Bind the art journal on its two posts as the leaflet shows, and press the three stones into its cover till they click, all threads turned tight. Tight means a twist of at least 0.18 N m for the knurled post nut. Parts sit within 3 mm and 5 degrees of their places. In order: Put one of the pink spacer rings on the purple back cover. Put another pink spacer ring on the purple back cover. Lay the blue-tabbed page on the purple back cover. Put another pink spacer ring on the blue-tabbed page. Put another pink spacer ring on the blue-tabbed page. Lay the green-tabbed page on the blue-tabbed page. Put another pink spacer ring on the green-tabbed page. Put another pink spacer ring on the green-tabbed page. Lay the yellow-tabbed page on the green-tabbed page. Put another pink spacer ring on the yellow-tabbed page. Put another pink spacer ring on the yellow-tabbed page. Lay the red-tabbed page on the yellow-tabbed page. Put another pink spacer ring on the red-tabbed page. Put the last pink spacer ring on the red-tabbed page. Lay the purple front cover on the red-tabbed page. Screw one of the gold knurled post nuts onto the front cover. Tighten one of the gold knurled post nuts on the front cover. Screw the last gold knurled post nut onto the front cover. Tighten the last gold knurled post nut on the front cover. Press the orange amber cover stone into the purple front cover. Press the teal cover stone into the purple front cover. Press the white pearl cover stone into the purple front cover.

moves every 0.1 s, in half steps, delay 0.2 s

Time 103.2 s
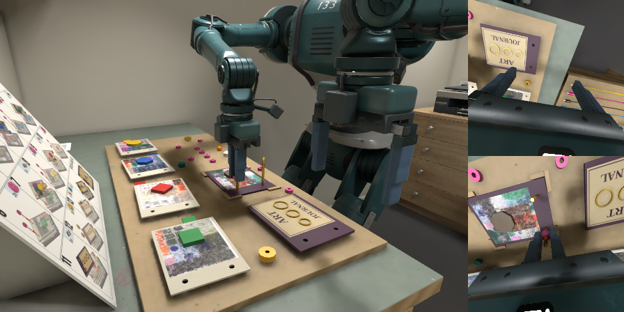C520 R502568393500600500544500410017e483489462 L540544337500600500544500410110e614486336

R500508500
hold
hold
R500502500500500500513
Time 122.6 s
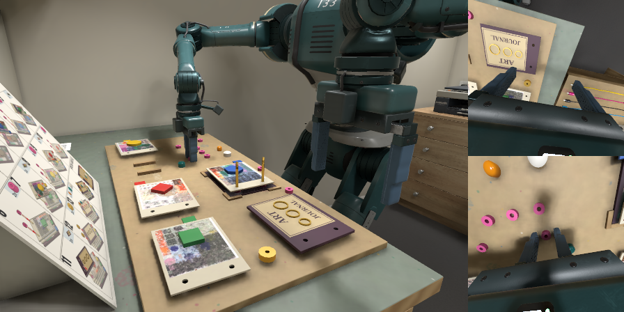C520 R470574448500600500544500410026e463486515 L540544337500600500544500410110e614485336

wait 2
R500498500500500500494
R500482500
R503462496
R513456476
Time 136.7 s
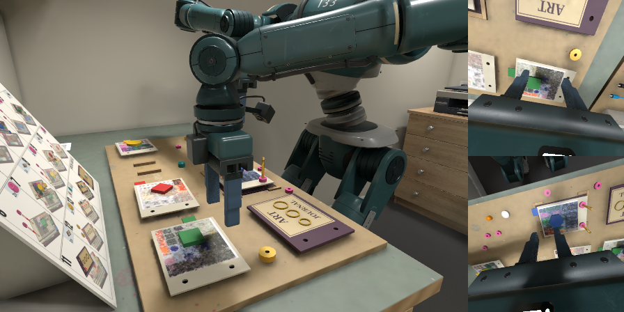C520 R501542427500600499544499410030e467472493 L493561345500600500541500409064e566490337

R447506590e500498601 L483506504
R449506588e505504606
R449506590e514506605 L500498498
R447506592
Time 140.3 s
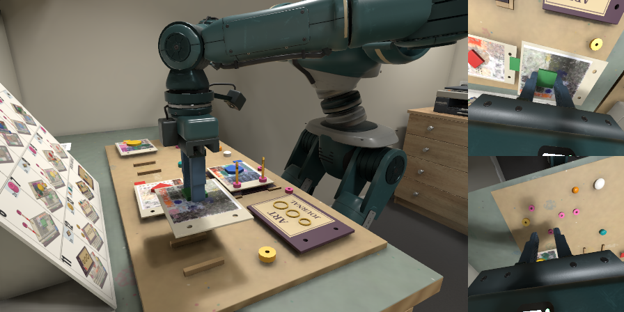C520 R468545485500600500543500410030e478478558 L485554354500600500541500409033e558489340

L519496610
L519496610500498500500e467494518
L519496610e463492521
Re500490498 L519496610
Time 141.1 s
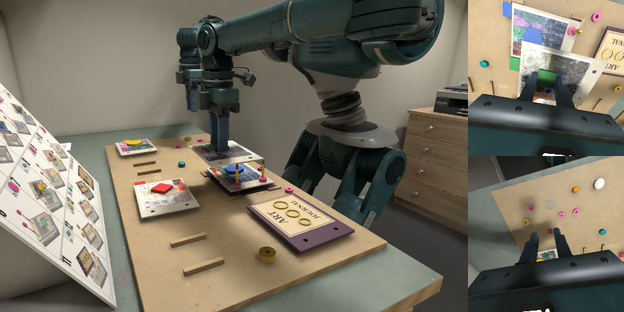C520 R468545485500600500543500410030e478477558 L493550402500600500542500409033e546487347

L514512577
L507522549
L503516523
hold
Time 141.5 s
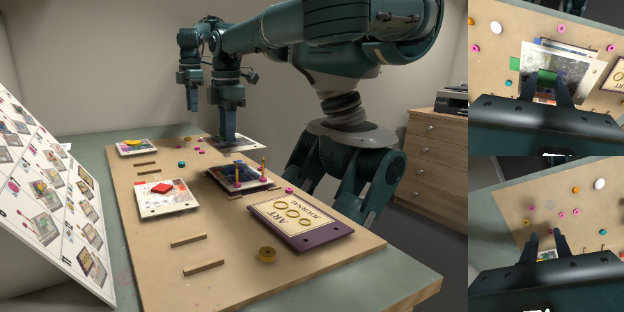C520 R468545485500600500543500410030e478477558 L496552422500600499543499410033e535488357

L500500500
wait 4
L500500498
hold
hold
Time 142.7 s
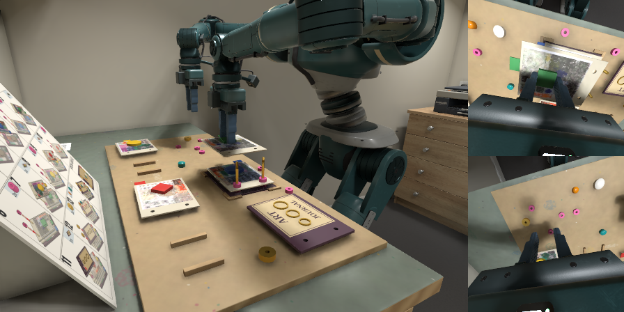C520 R468545485500600500543500410030e478477558 L497553423500600500543500410033e534490359

L515502466
L509504479
L503506492
L500508498
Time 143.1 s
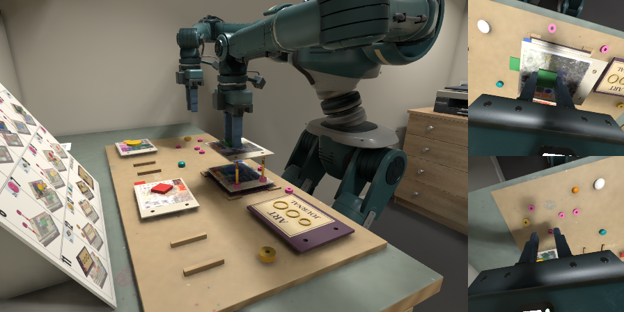C520 R468545485500600500543500410030e478477558 L500554415500600500544500410033e539489353

L500506500
L500506500
L500508500
L500514500
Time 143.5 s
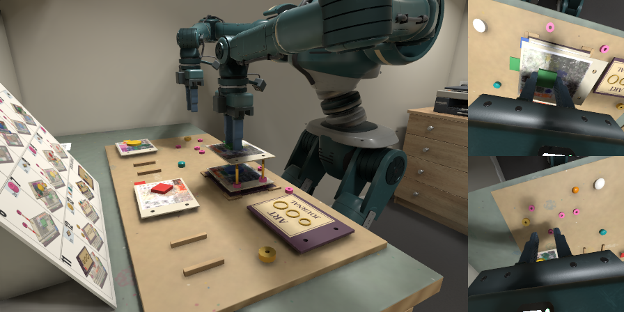C520 R468545485500600500543500410030e478477558 L500555415500600500544500410033e540490352

L500518500
L500520500
L500518500
L500510502
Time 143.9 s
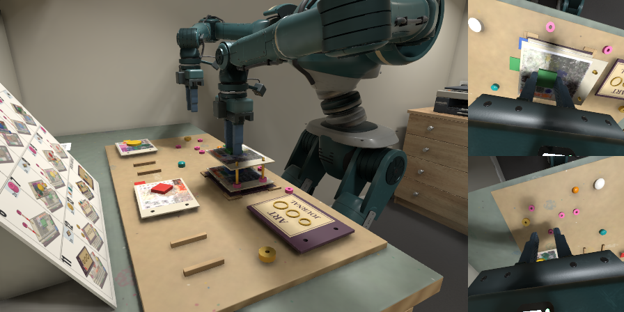C520 R468545485500600500543500410030e478477558 L500558415500600500544499410033e540492352

hold
hold
hold
L500496500
L500490500
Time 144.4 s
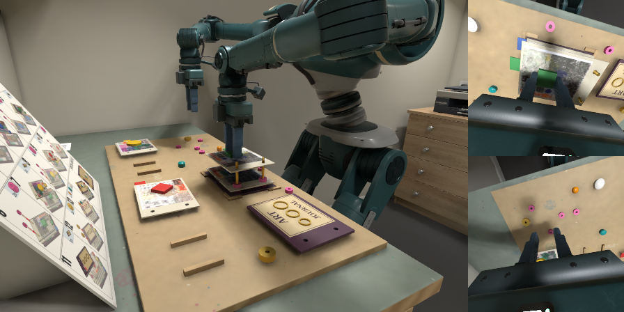C520 R468545485500600500543500410030e478477558 L500560415501600498544498410033e539492353

hold
hold
L500504500
L500508500
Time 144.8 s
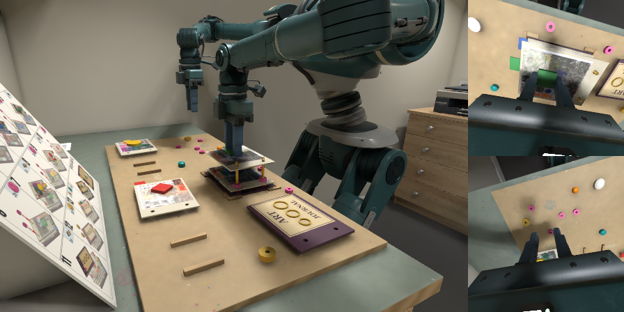C520 R468545485500600500543500410030e478477558 L500559415500600500544500410033e540492352

L500508500
L500508500
hold
hold
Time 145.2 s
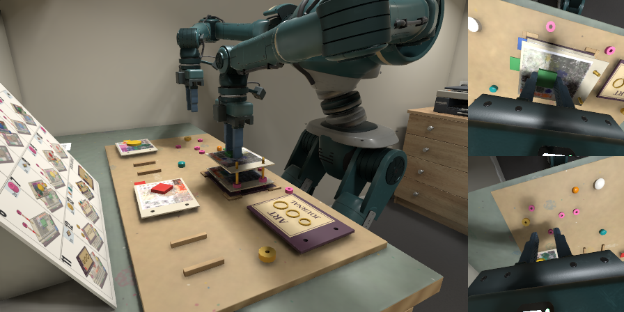C520 R468545485500600500543500410030e478477558 L500560415500600500544500410033e540493353

hold
L500514500
L500530500
L500534502
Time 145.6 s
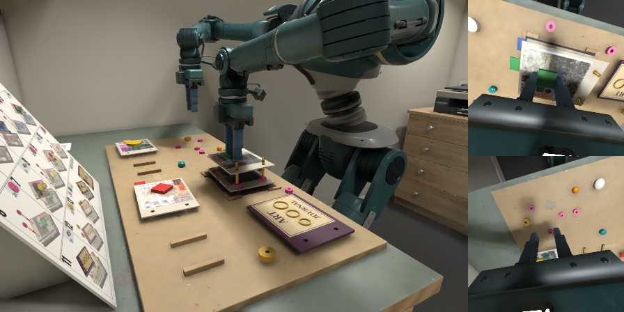C520 R468545485500600500543500410030e478477558 L500561415500600500544500410033e540493353

L500528502
L500516500
hold
hold
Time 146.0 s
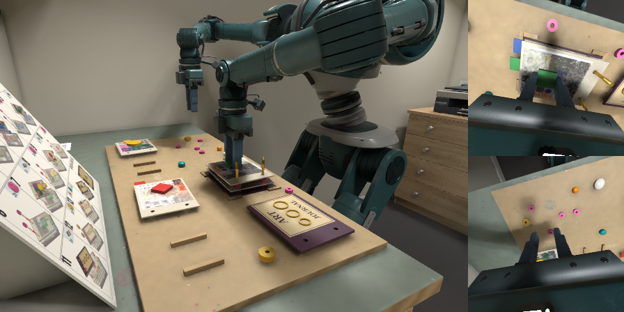C520 R468545485500600500543500410030e478477558 L500567415500600499544499410033e540496353

hold
hold
L500502500500500500515
hold
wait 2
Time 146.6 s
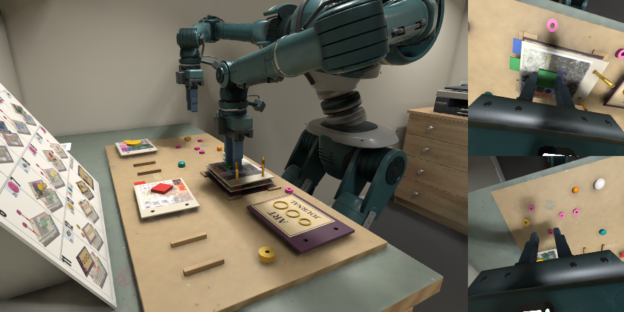C520 R468545485500600500543500410030e478477558 L500568415500600500544500410038e540497353

hold
L500500500
R503508492 L500490500
R509524477 L500472500
R516542460 L508460483
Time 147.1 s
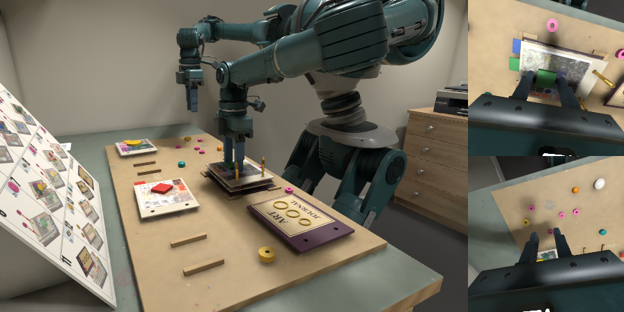C520 R468545485500600500543500410030e478477558 L500568415500600500544500410048e540497353

R520556444 L523460453
R525564437 L537466424
R527566435 L545474407
R524556445 L548480404
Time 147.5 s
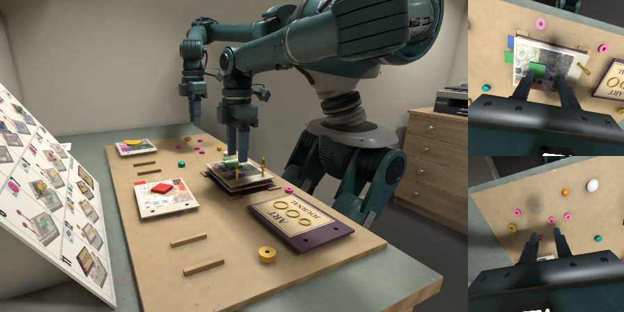C520 R471555475500600501543500410030e472479549 L504560408500600500544500410048e544493349

R518542458 L550480402e604474452
R510526475 L550480404
R503510490 L548482404
L548482402
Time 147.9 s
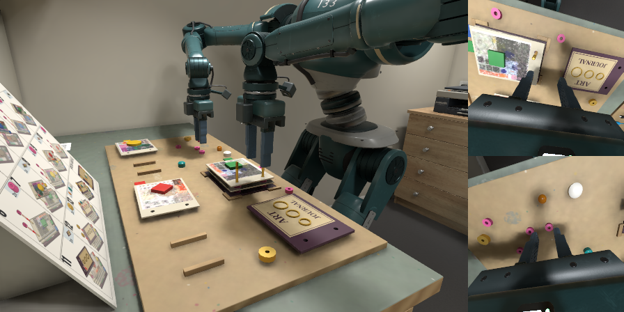C520 R476566465500600501543501410030e466485535 L514555387499600500544500410048e566488337

L548480400
R500500500 L548480400
L548482404
L548482402
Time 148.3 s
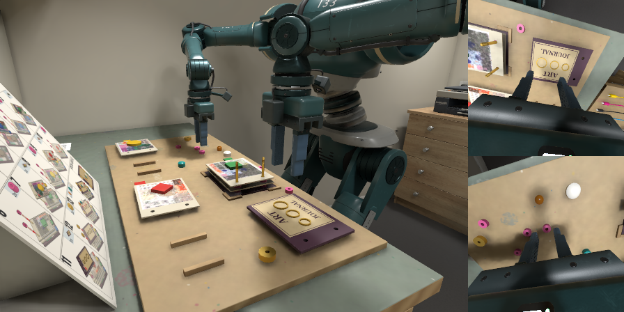C520 R476567464500600500543500410030e466485533 L525550365500600500544500410048e590485333

L548482404
L542484415
L531488434
L520492458
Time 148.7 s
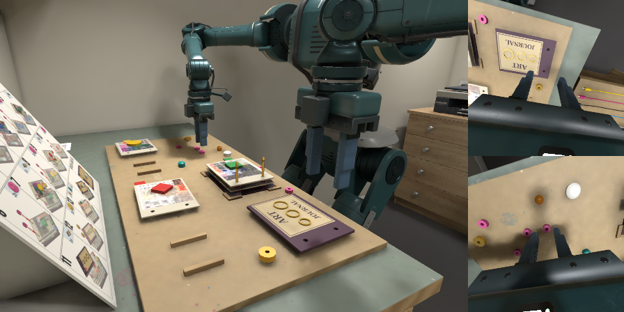C520 R476567464500600500543500410030e466485533 L536546344500600500544500410048e609485335

L508496483
L501500496500500500500
hold
L500500502
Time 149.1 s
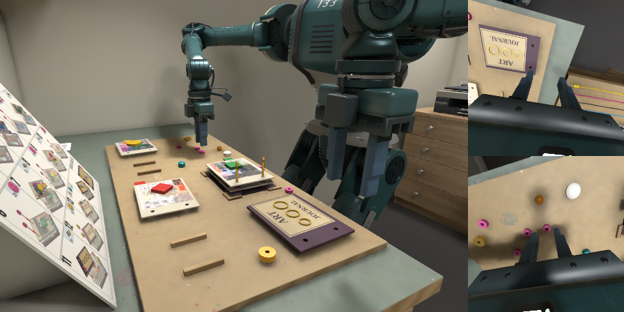C520 R476567464500600500543500410030e466485533 L540545337500600500544500410048e615485336

hold
hold
R500498500 L500500502
hold
hold
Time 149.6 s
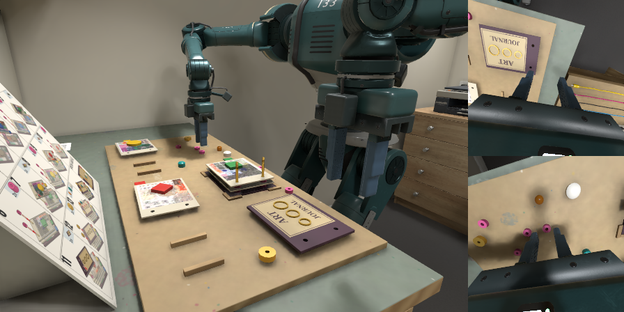C520 R476567464500600500543500410030e466485533 L540545337500600500544500410048e615485336

hold
R500516500
R500530498
R500534498500498500500
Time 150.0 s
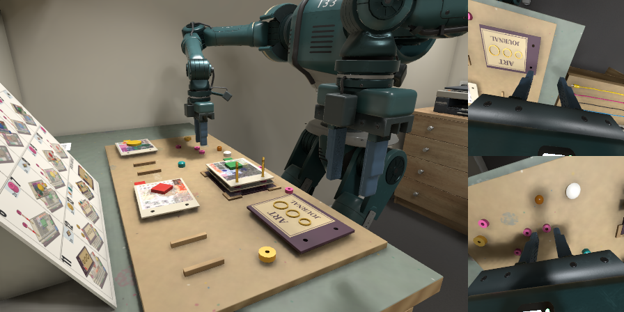C520 R476567464500600500543500410030e466485533 L540545337500600500544500410048e615485336

R500532500
R502520500
hold
hold
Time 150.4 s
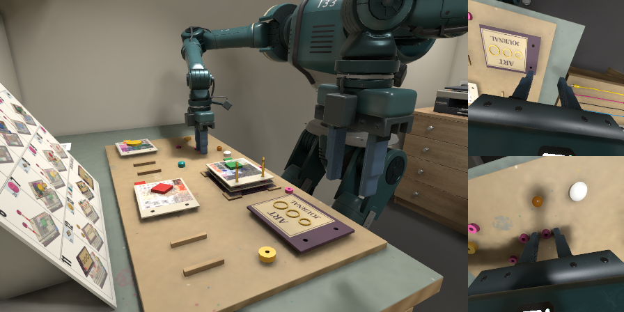C520 R476574464500600501544500410030e466489532 L540545337500600500544500410048e615485336

R500500500500500500483
hold
hold
hold
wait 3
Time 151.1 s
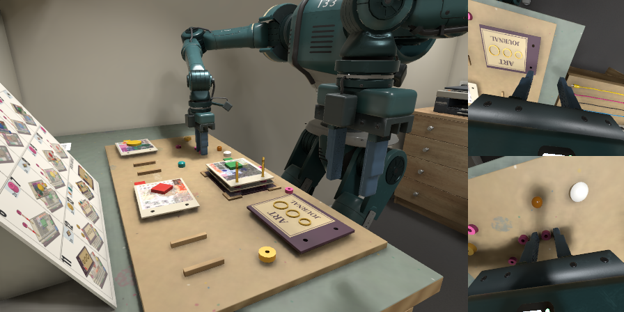C520 R476574464500600500544500410024e466489531 L540545337500600500544500410048e615485336

hold
R500496500500500500494
R500480500
R501462496
R510458473
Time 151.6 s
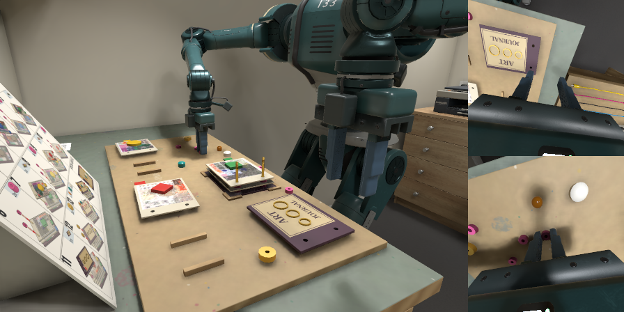C520 R477574464500600500544500410017e466489531 L540545337500600500544500410048e615485336

R520462446
R527468423
R532474414e488488410
R533478410
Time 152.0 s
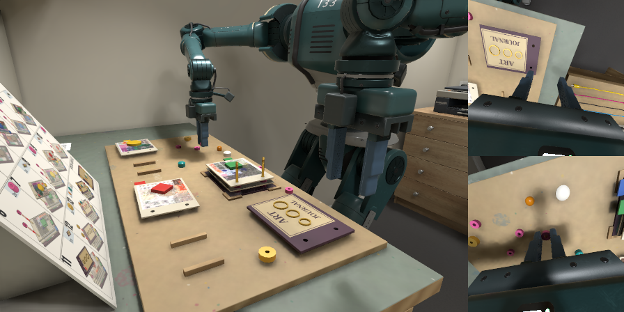C520 R478566458500600500544500410017e465486527 L540545337500600500544500410048e615485336

R533478410
R533478408498500500500
R533478408
R533478410
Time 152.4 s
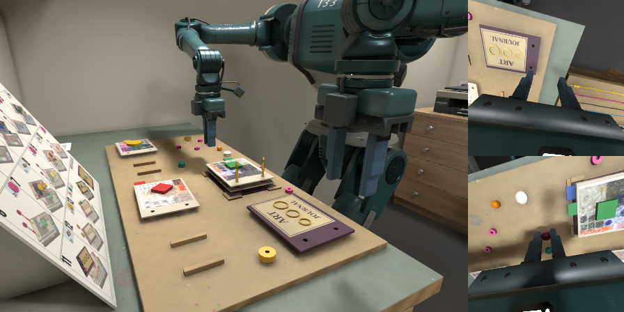C520 R485561439500600501544501410017e464484507 L540545337500600500544500410048e615485336

R533478412
R533476410
R533478410
R533478412
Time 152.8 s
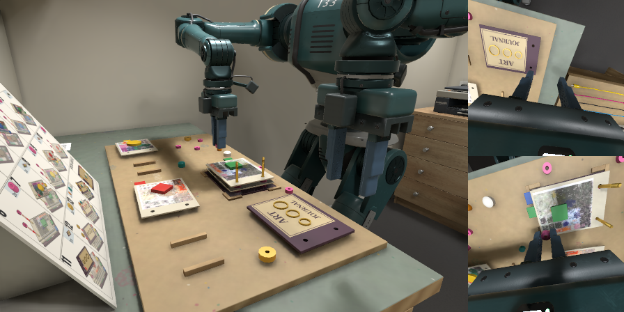C520 R492556419500600501544501410017e468484487 L540545337500600500544500410048e615485336

R532480416
R525484435
R517488454
R507494477
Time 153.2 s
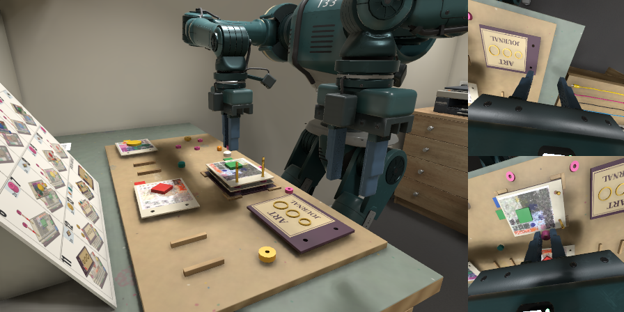C520 R499551400500600501544501410017e477484469 L540545337500600500544500410048e615485336

R501498492
hold
hold
hold
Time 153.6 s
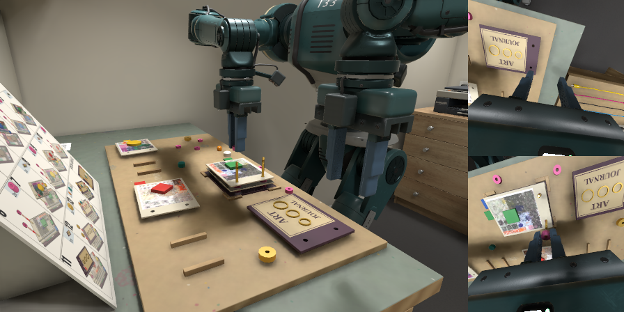C520 R502550393500600500544500410017e481483464 L540545337500600500544500410048e615485336

R500514500
R502528500
R502528500
R500522500
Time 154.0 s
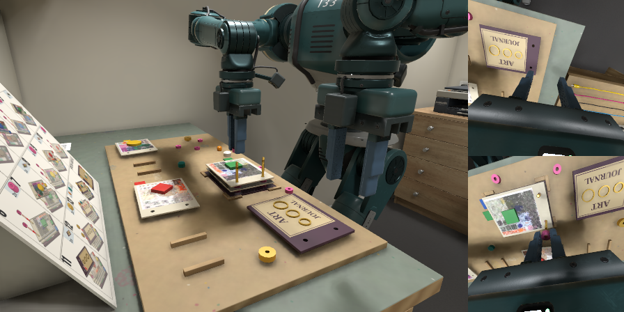C520 R502551393500600500544500410017e481484464 L540545337500600500544500410048e615485336

R500518500
R500520500
R500532500
R500548500
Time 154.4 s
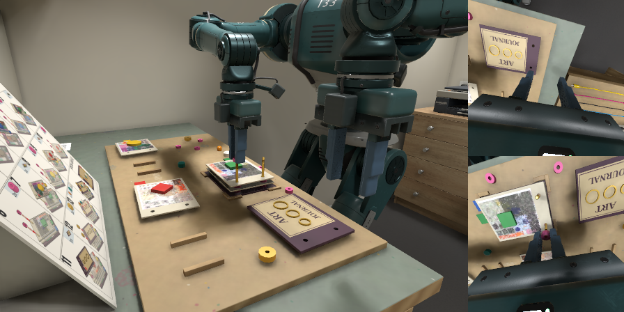C520 R502556393500600500544500410017e481487464 L540545337500600500544500410048e615485336

R500552500
R500544500
R500526500
hold
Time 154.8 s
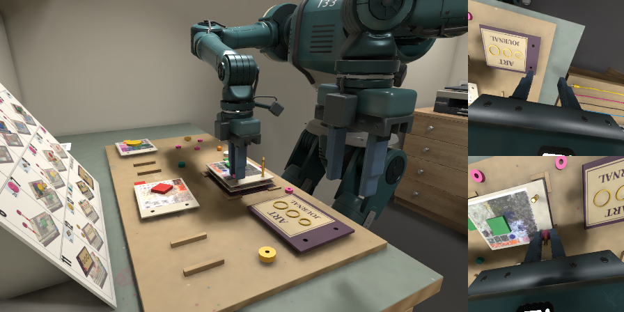C520 R502566393500600500544500410017e482492463 L540545337500600500544500410048e615485336

hold
R500500500500500500513
hold
hold
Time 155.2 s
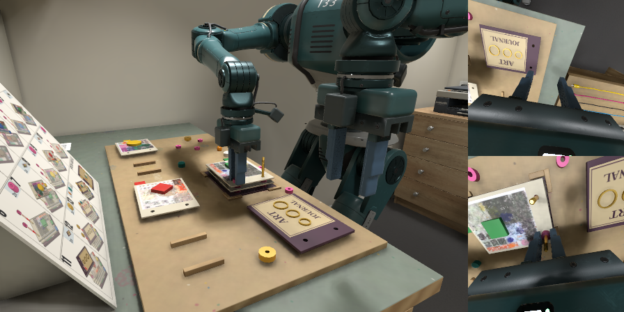C520 R502568393500600500544500410018e483494463 L540545337500600500544500410048e615485336

hold
R500498500
R500482500
R500460500
R500434500
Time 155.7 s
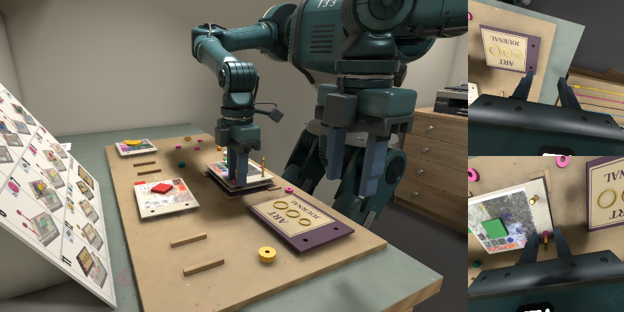C520 R502568393500600500544500410030e483493463 L540545337500600500544500410048e615485336

R497416508
R487426535
R475452565
R466486586
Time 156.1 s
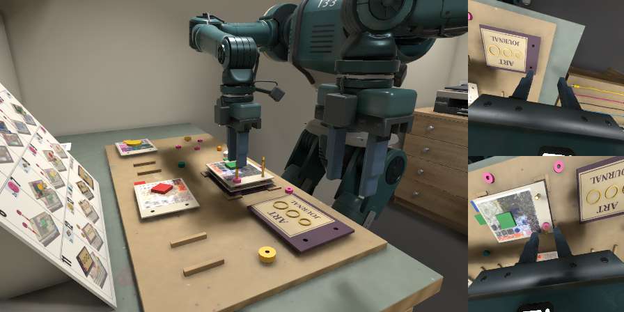C520 R502555394499600500544500410030e481486464 L540545337500600500544500410048e615485336

R462514598
R462528602e459498593
R462530602
R460528601
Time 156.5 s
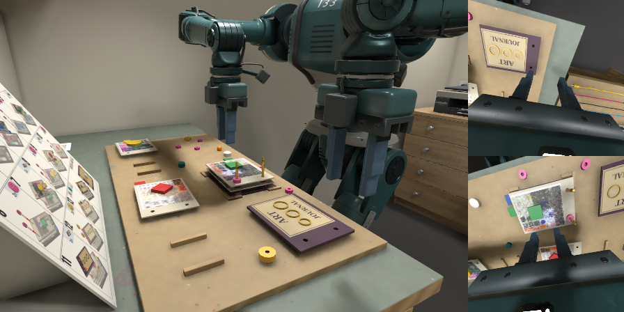C520 R495550411500600500544500410030e471482481 L540545337500600500544500410048e615485336

R462526602
R461528604
R462528602
R462528602
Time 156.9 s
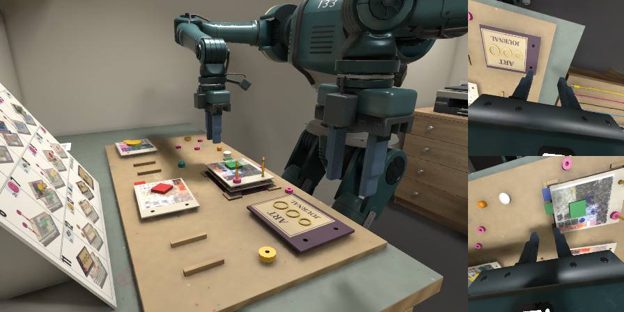C520 R487556434500600500544500410030e464483503 L540545337500600500544500410048e615485336

R459528603
R462526602e518500600
R464524596
R469520578 L500500500
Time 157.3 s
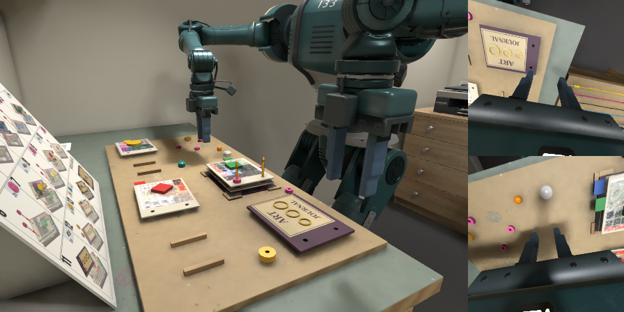C520 R478562456500600500544499410030e465485526 L540545337500600500544500410048e615485336

R478516556
R488508529
R497502510
hold
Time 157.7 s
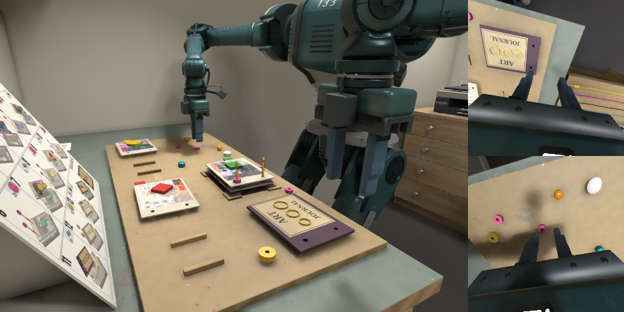C520 R472567473500600500544499410030e470485543 L540545337500600500544500410048e615484336

hold
R500514498
R500530498
R500536498
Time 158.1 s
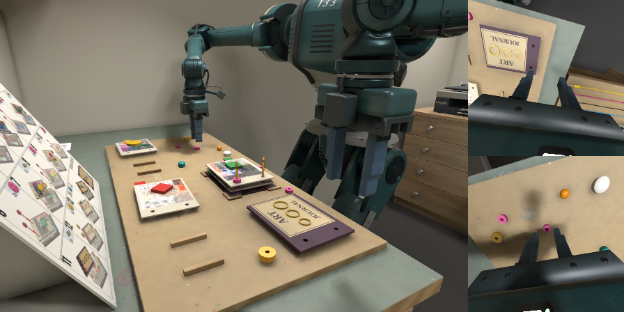C520 R471567474500600500544500410030e470485544 L540545337500600500544500410048e615484336

R500532498
R500518498
hold
hold
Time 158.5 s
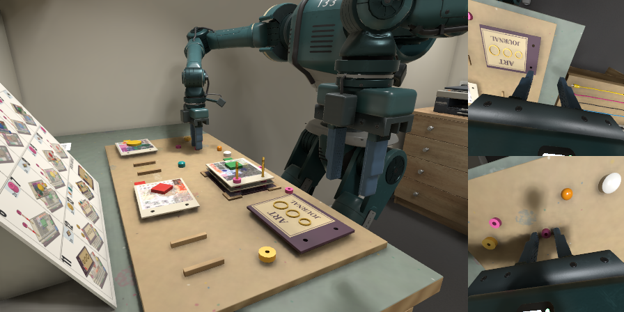C520 R472574474500600500544500410030e469489542 L540545337500600500544500410048e615484336

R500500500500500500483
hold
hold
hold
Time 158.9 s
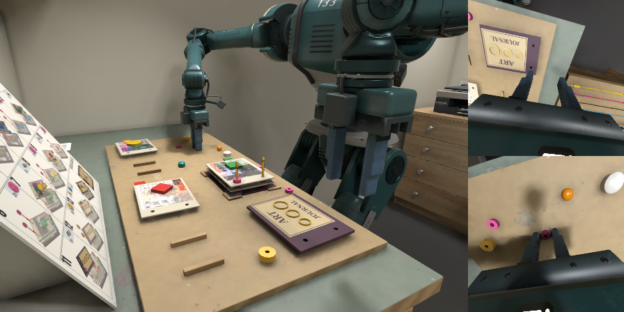C520 R471574474500600500544500410021e469489542 L540545337500600500544500410048e615484336

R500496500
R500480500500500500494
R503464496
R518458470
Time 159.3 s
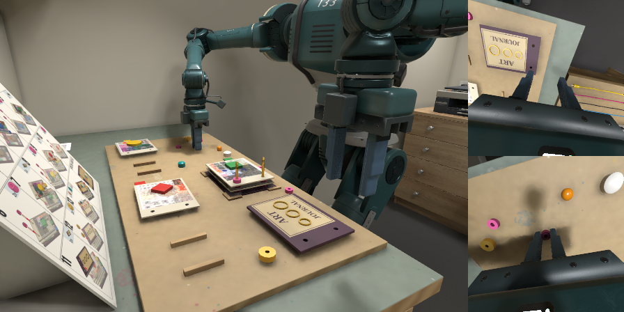C520 R472574474500600500544500410017e469489542 L540545337500600500544500410048e615484336

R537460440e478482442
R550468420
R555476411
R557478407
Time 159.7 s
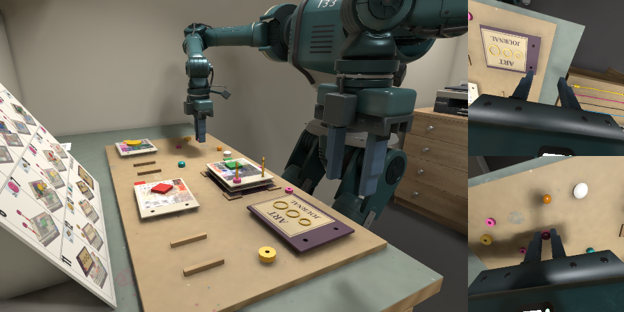C520 R477565465500600500544500410018e467485537 L540545337500600500544500410048e615485336

R558478405
R558478405
R557478407
R555478407e515492395
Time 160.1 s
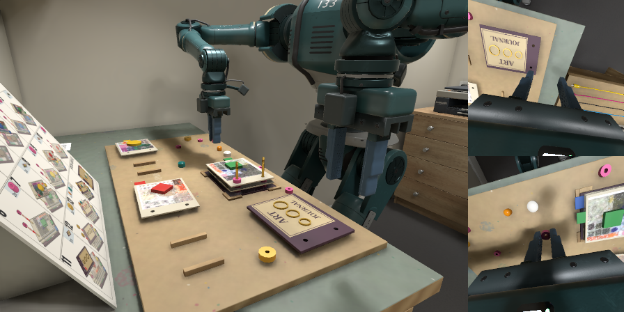C520 R489560445500600501544501410017e463485515 L540545337500600500544500410048e615485336

R557478407
R558478405
R557480407
R557478409
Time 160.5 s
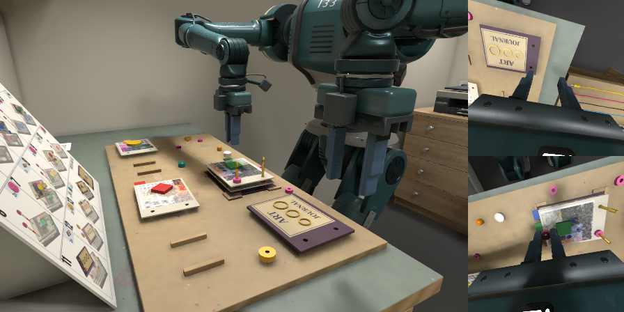C520 R502555424500600501544501410017e467484491 L540545337500600500544500410048e615485336

R555478411
R544482429
R531488450
R516494474
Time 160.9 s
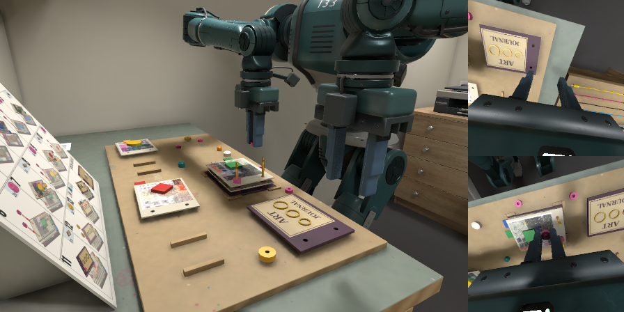C520 R514551405500600501544501410017e476483471 L540545337500600500544500410048e615485336

hold
hold
hold
hold
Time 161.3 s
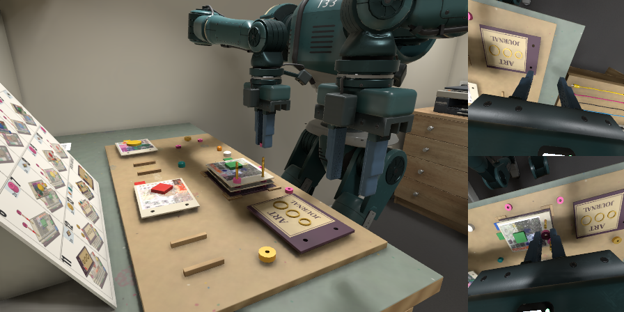C520 R517550400500600500544500410017e481483464 L540545337500600500544500410048e615485336

R500514500
R500528500
R500528500
R500522500
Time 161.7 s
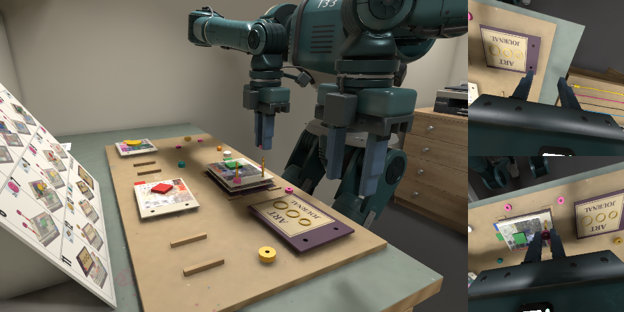C520 R517552400500600500544501410017e481484464 L540545337500600500544500410048e615485336

R500518500
R500518500
R498532500
R498548500
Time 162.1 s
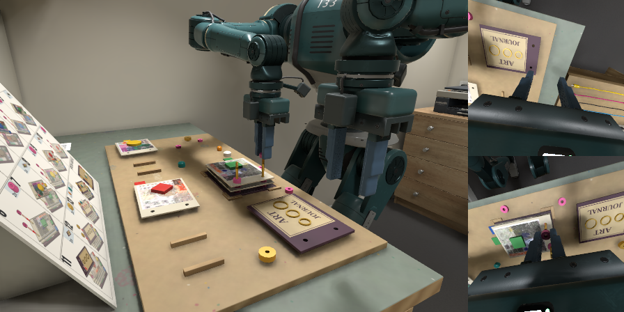C520 R517556400500600500544500410017e481487464 L540545337500600500544500410048e615485336

R500552500
R500544500
R500526500
hold
